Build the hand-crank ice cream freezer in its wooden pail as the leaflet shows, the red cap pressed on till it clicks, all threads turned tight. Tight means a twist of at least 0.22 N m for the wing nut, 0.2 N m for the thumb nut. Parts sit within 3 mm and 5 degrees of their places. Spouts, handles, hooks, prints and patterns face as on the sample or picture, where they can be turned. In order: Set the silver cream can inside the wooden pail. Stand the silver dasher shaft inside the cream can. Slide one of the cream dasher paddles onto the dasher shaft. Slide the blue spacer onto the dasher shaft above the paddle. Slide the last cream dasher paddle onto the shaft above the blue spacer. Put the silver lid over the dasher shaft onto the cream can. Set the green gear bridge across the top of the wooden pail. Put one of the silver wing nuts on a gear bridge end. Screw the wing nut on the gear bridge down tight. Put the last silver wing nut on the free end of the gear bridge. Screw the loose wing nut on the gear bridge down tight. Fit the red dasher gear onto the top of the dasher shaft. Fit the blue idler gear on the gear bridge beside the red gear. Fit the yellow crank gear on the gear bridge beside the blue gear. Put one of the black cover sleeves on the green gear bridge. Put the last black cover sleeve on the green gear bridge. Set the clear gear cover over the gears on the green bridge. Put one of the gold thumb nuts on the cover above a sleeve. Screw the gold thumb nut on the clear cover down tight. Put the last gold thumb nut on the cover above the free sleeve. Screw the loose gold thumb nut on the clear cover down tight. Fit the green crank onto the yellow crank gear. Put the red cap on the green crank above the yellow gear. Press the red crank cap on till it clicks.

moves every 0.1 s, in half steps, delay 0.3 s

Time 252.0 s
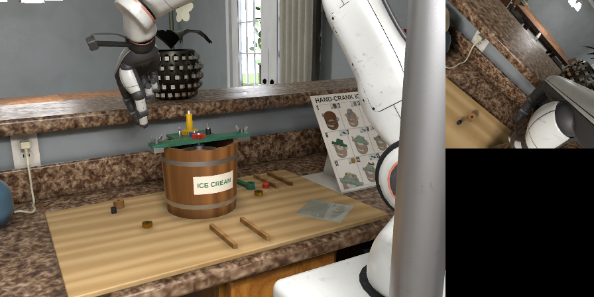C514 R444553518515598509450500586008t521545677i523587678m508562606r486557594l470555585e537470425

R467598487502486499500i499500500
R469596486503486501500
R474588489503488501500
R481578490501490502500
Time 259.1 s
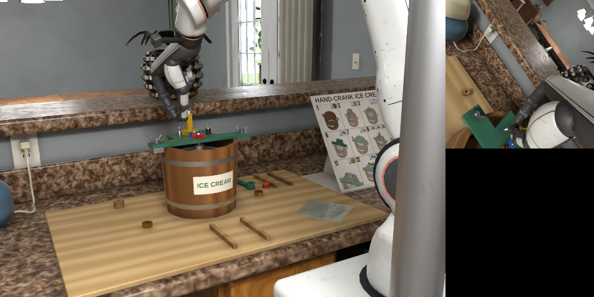C514 R472544525513598514434498575000t519552676i523582678m509563591r485560581l469559574e556461417

R503510497
R503508497
R502508499
R502510499
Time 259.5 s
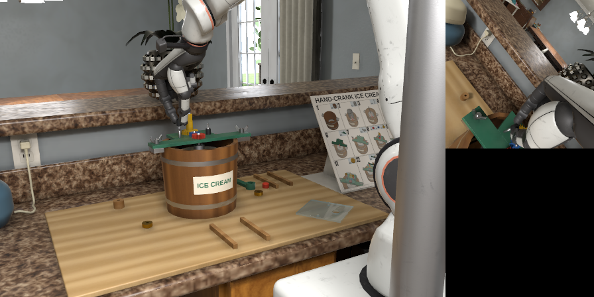C514 R472546524508599515435494576000t519552676i523582678m509563592r485560582l469558574e558461416

R504510499
R504510499
R502510499
R502510499
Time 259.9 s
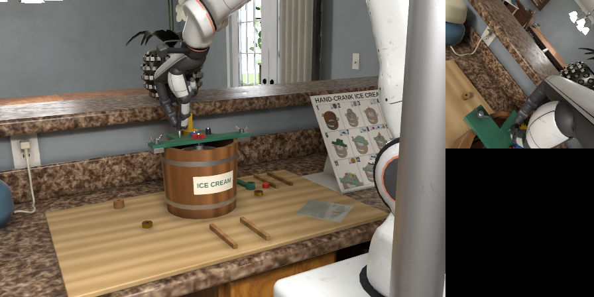C514 R472549524508599515435494576000t519552676i523582678m509563592r485560582l469558574e558461416

R502510499
R504510499
R504510499
R502510499
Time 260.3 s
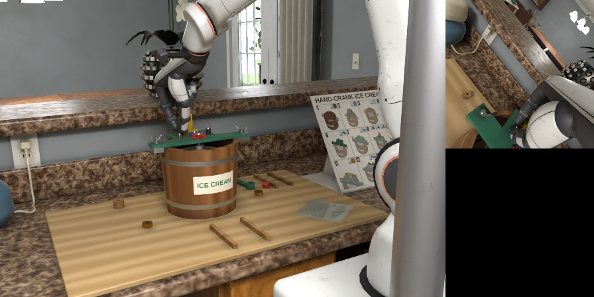C514 R472552524508599515435494576000t519552676i523582678m509563592r485560582l469558574e557461417

R502510499
R502506499
R502498499i501495498
Rt501506498i501494498
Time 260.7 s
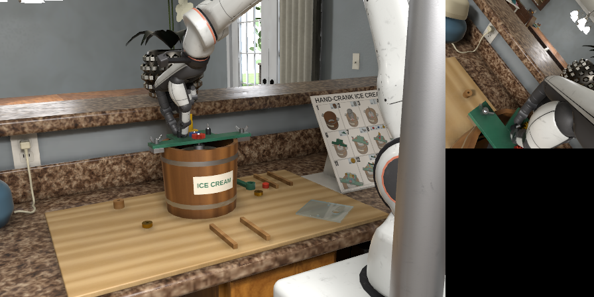C514 R472554524508599515435494576000t519552676i523582678m509563592r485560582l469558574e557461417

Rm500500499r500500499l500500499
hold
hold
hold
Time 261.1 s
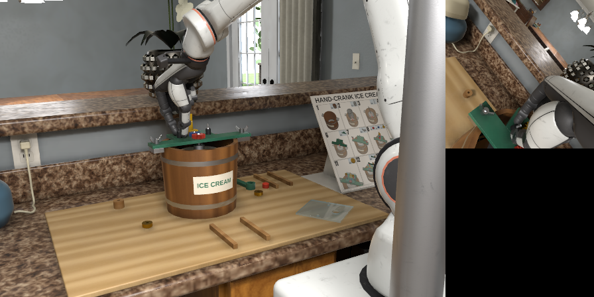C514 R472554524508599515435494576000t519552676i523581678m509563591r486560581l469558574e557461417

Rt500504499i500496499r500501499
Rt500501500i500499500r500501500
Rt500499500i500501500r500499500
Rt500499500i500501500r500499500
Rt500498500i500502500
Rt501498500i500503500
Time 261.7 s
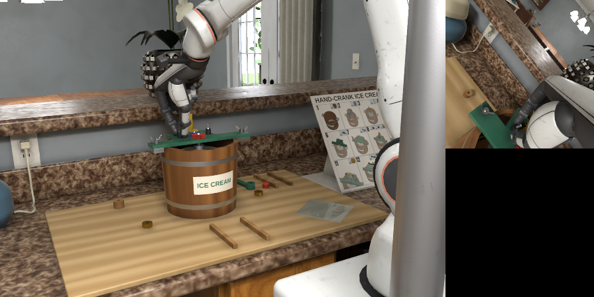C514 R472554524508599515435494576001t518551676i523582678m509563591r486560581l469558573e557461417

Rt501497500
Ri500501500
R504498499t500498500
hold
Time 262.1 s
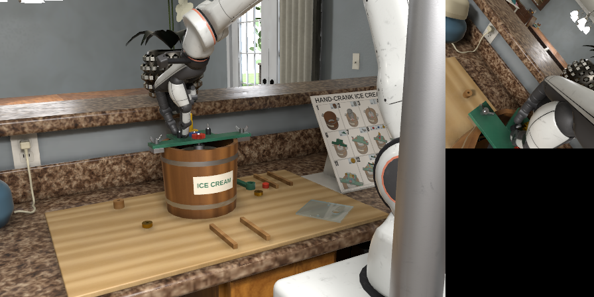C514 R472554524508599515435494576004t519549676i523585678m509563591r486560581l469558573e557461417

hold
R502496499t500499500
hold
Ri499501500m500500503r500499503l500499502
Rt501499500m500497506r500499506l501498505
Rt502500500i499502500m500497507r500499505l501499504
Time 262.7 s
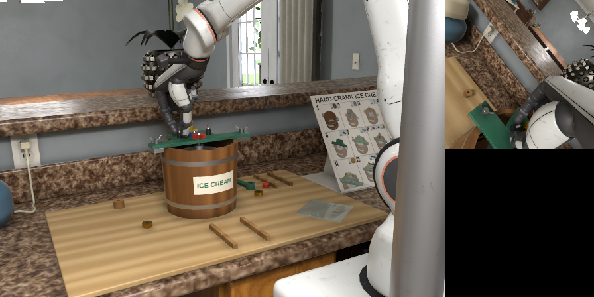C514 R472553524508599515435494576006t519547676i523585678m509563591r486560581l469558573e557461417

Rt502500500m500497506l502497505
R504492499t502494500i499506500m500499505r500500503l501498504
R504478499t501489500i499511500l501498504
R504464494500504500500t500484500i499516500m499500503r500500503
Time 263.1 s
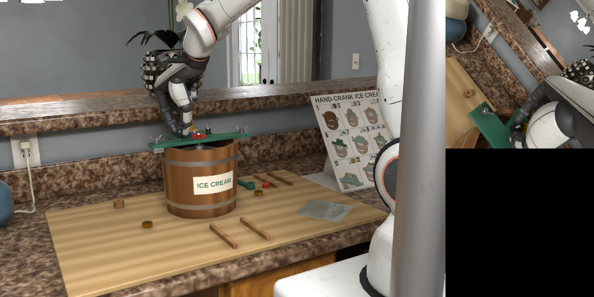C514 R472553524508599515435494576006t520546676i522587678m509560597r486558586l469557578e557461417

R509452486502510499500t500483500i500518500m499501503r500500503l501500502
R515456473503518497500t500482500i500517500r500500503
R522468464504528494500t500482500i500517500r500500503l500501502
R525482460503534492500t500483500i500516500m500502502r500499502
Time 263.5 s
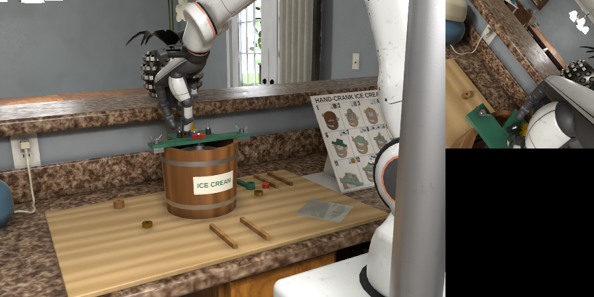C514 R473548524508599515437494577026t521533676i521601678m509559602r486558590l470554582e558460415

R528488461503536492500
R530490467503536490500m500501501r500499501
R533496470500536489500
R535502474501536491500
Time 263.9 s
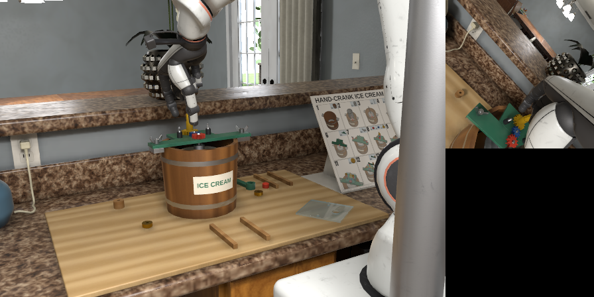C514 R477542516515598515455493589060t521511676i521622678m509561605r486558593l470555584e561459409

R540508480500536489500
R542514486498536490500
R543520494496536491500
R547526499496536491500
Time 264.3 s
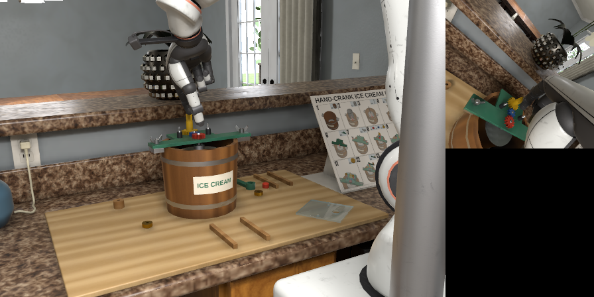C514 R485541510524597511480493598064t521508676i522625678m509562605r486557594l470555585e560459408

R549526500496536491500
R552526501496536491500
R551528504496536491500
R553530505495536493500
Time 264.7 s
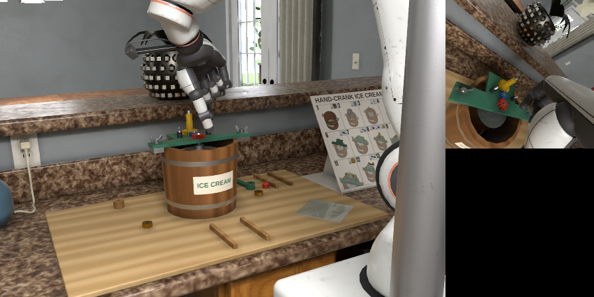C514 R494546508531595502507495600065t521508676i522625678m509562605r486557594l470555585e556460411

R554530507495536493500
R554528507495536493500
R553530505495538493500
R553528505496536495500
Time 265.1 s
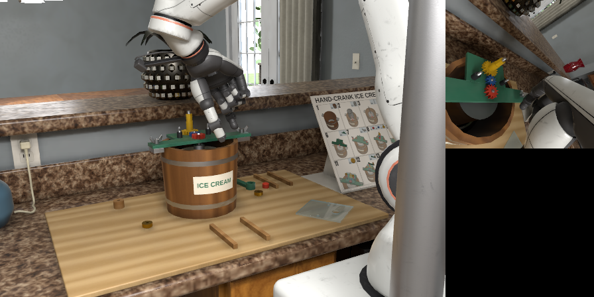C514 R506552508534594491534497594065t521508676i522625678m509562605r486557594l470555585e552462416

R551528504496536495500
R550528502494536496500
R550528502494536496500
R550526502496534495500
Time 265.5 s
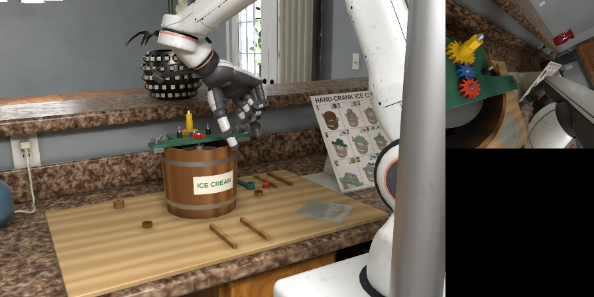C514 R517558509532592479559498581065t521508676i522625678m509562605r486557594l470555585e549465423

R548526501496534495500
R547526499495536498500
R547526499496536500500
R545526500495536498500
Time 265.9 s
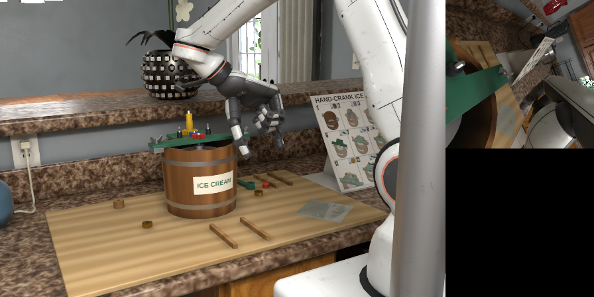C514 R528565509526590466581499559065t521508676i522625678m509562605r486557594l470555585e547468431

R544524498497536497500
R542526499497534499500
R542524499496534500500
R542524499496536500500
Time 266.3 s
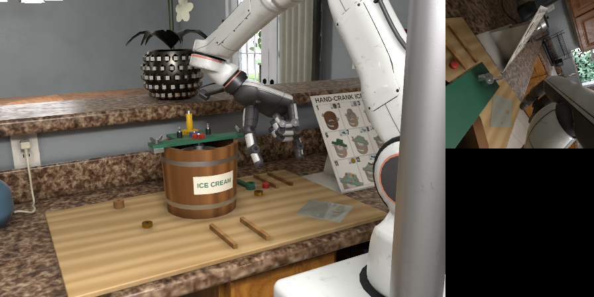C514 R536570509517589458593500537065t521508676i522625678m509562605r486557594l470555585e548471439

R542526499496536500500
R540526498496536500500
R539524496496534500500
R539524496497534499500
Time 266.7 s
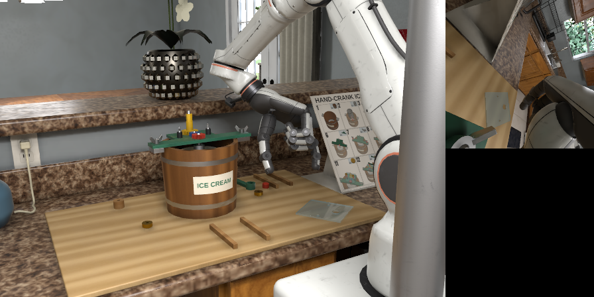C514 R546576508503588452600500507065t521508676i522625678m509562605r486557594l470555585e550475446

R540524498498536501500
R540526498496536501500
R539526496496534501500
R536526495496534501500
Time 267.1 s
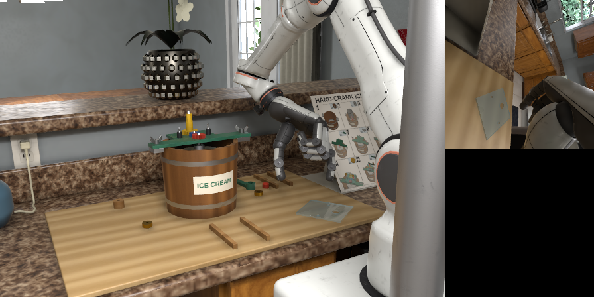C514 R552581508492587451599500483065t521508676i522625678m509562605r486557594l470555585e555479453

R537528496498534501500
R529530497498528501500
R516530496498516501500
R506520498
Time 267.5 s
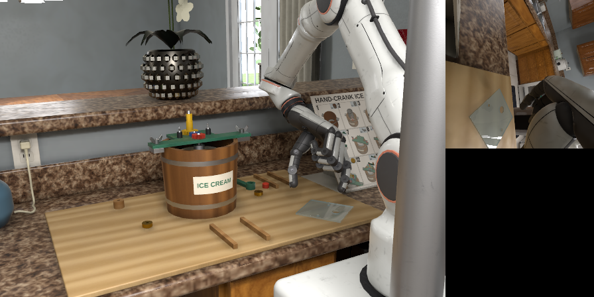C514 R561588507476585453589500454065t521508676i522625678m509562605r486557594l470555585e561482459

hold
R501500497502500499500
R501498497
hold
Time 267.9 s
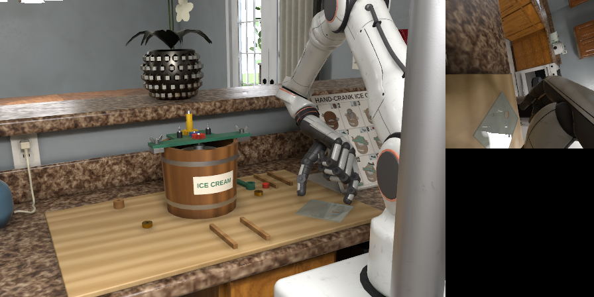C514 R563593507472584454585500448065t521508676i522625678m509562605r486557594l470555585e563485461

hold
hold
R497498499
hold
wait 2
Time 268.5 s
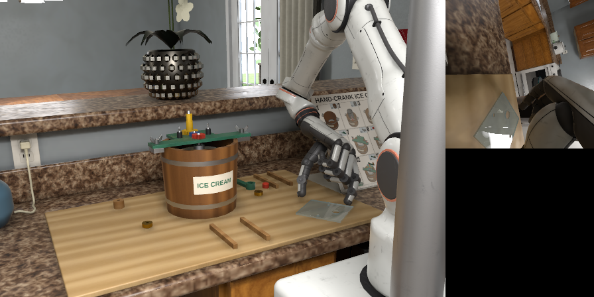C514 R563593507472585455585500448065t521508676i522625678m509562605r486557594l470555585e563484461

R501502497
R504506499
R506508498
R507508497
